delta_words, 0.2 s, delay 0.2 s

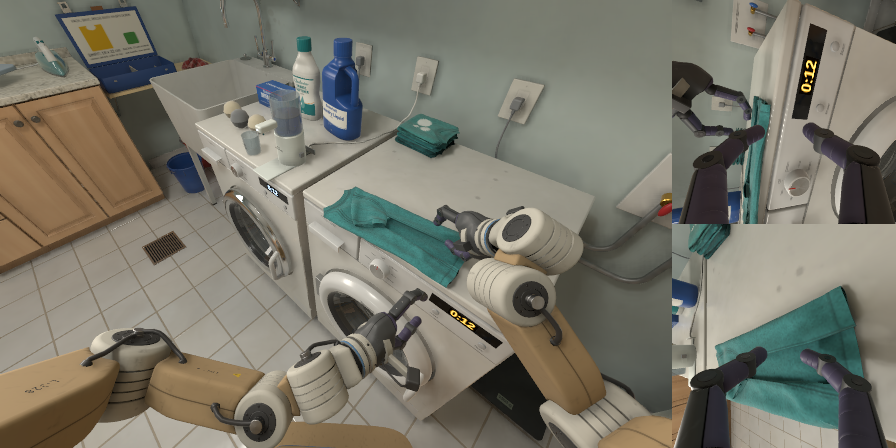R 232 426 385, -9 71 70, 47 65 -59, 35, tips 0 -26 146, 0 25 147. L 153 475 233, 76 29 59, -7 93 -37, 40, tips 0 28 146, 0 -28 146. Base. Head 3 46. Camera 478, 0 72 70, 100 0 0

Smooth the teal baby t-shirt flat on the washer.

R down 11 near 1 tipaway 0 open 1t500500500i500500500 L close 1t500500500i500500500 B500500500
